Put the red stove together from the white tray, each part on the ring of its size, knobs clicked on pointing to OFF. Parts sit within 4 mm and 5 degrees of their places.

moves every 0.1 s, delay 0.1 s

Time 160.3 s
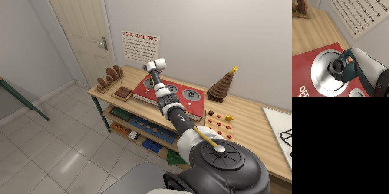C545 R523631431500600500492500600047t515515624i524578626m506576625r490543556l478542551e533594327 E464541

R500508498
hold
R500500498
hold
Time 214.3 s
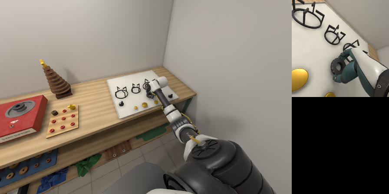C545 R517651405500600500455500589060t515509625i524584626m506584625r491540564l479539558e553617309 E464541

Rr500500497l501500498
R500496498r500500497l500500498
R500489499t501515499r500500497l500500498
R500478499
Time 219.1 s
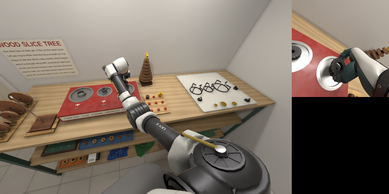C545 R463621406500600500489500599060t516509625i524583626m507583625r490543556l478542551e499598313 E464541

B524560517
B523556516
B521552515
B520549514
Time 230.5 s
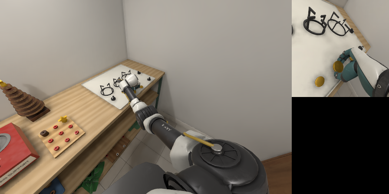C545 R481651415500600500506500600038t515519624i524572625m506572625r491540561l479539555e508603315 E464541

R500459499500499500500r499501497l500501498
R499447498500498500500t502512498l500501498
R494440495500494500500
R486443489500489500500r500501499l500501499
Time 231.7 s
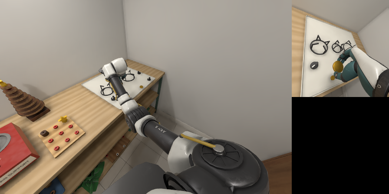C545 R456619398500600500466500594038t516519624i524572626m506571625r490542556l478542551e497601309 E464541

hold
R501498499
hold
B500502502
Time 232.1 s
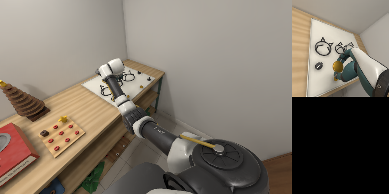C545 R453619396500600500465500593038t516519624i524572626m506571625r490542556l478542551e495601308 E464541

B501507510
B503516520
R497497497501499500500 B505525531
R496498497 B506533541
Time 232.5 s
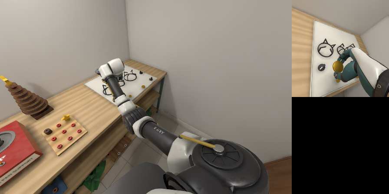C545 R452619396500600499465500594038t516519624i524572626m506571625r490542556l478542551e493601308 E464541

B507539551
B507546560
B508552568
B508557574
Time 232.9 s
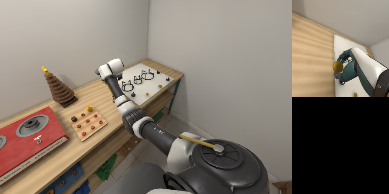C545 R452619396500600500464500593038t516519624i524572626m506571625r490542556l478542551e495601307 E464541

B509561578
Rt500512498r500501500 B509563581
R500497498 B509564582
B508564582
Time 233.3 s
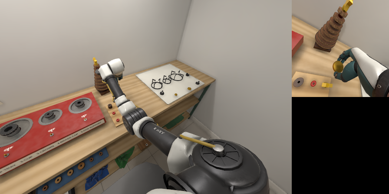C545 R452619396500600500464500593038t516519624i524572626m506571625r490543556l478542551e495601307 E464541

B508564583
B508561579
B508557574
B508553568
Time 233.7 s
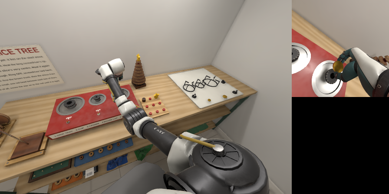C545 R453619396500600500464500593038t515519624i524572626m506571625r490543556l478542551e496601308 E464541

B507547562
B506541553
B506534544
B505527535
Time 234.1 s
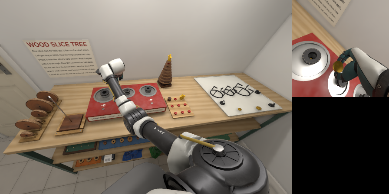C545 R454619396500600500464500593038t515519624i524572626m506571625r490543556l478542551e497601308 E464541

B503518524
B502510513
hold
hold
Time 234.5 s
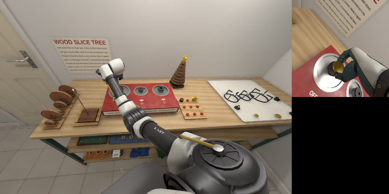C545 R454619396500600500464500593038t515519624i524572626m506571625r490543556l478542551e497601309 E464541

hold
hold
hold
hold
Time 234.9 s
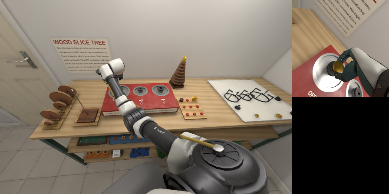C545 R453619396500600500464500593038t515519624i524572626m506571625r490543556l478542551e495601308 E464541

hold
hold
hold
R502502500
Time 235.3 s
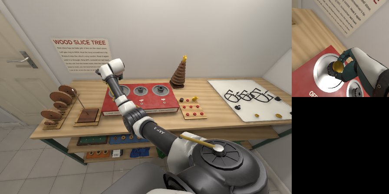C545 R453619396500600500464500593038t515519624i524572626m506571625r490543556l478542551e496601308 E464541

R503506502
R505513504
R505515504
R503511502
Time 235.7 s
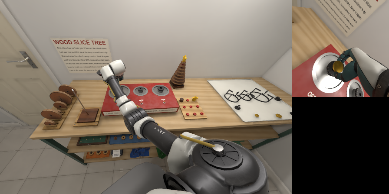C545 R454622397500600500464500593038t515519624i524572626m506571625r490543556l478542551e497602308 E464541

R501503500
hold
hold
hold
R500502498
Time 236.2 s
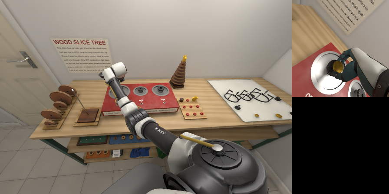C545 R455625398500600500464500593038t515519624i524572626m506571625r490543556l478542551e498603308 E464541

R500505498
R500507498
R500505499
R500503499
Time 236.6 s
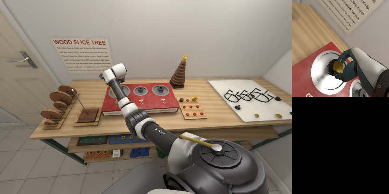C545 R455627398500600500464500593038t515519624i524572626m506571625r490543556l478542551e498604308 E464541

hold
hold
R500500498t501509499i499494499m500496499
Rt500503500i500498500m500499500
Rt500499500i500501500m500501500
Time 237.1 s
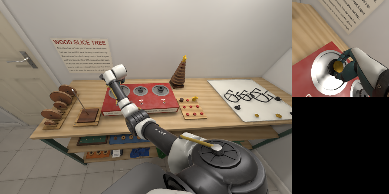C545 R455628398499600500464500593038t515519624i524572626m506571625r490543556l478542551e498604308 E464541

Rt500497500i500504500m500503500
Rt500495500i500506500m500505500
Rt500491500i500512500m500512500r500498503l500499501
Rt500495500i500512500m500512500r500499503l501498505
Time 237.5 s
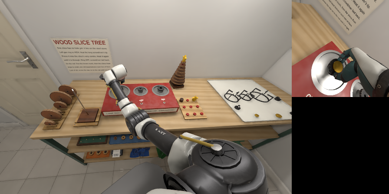C545 R455628398500600500464500593044t515516625i524575626m506574625r490543556l478542551e498604308 E464541

Ri500509499m500511499r500498507l500499504
Ri500501500m500505500r500500504l500499502
Ri500497500m500498500r500500504l500500502
R500496499r500500502
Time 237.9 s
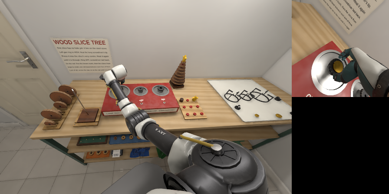C545 R455629398500600500464500593061t515510625i524586625m506587625r490541562l478540555e498604308 E464541

R500490499m500497500r500500502
R500483499500501500500m500498500r500500502l500500502
R503478502500505500500r500499501
R506477505500510500500r500499501
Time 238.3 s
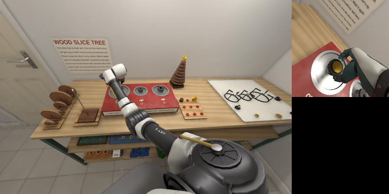C545 R455627398500600500464500593058t515511625i524583625m506584625r490541564l478540557e498603308 E464541

R511482510500513500500l501500501
R514489513500512500500l501499501
R511496510500508499500
hold
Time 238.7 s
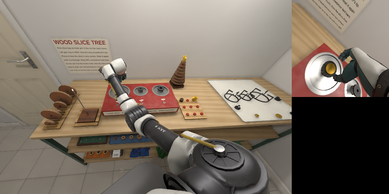C545 R458620402500600500477500597057t515511625i524583625m506583625r490540566l479539559e497599311 E464541

R500498499
hold
hold
R500498498
